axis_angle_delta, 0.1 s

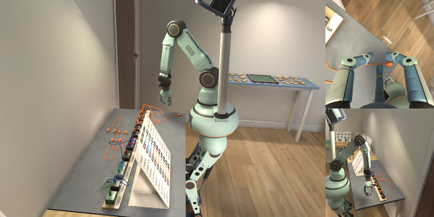R 271 -224 112, -8 -41 -91, -98 -14 15, 30, tips 0 -23 147, 20 12 147, -20 11 147. Base. Camera 184 1525 843, 6 -91 -41, -100 -9 4

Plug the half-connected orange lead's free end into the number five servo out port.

position: -2.7 -0.2 -1.1; rotation: -0.40 0.28 -0.87 16.0; gripper: 3.0; thumb: 0.0 0.0 0.0; index: 0.0 0.0 0.0; middle: 0.0 0.0 0.0
base: 0.0 0.0 0.0
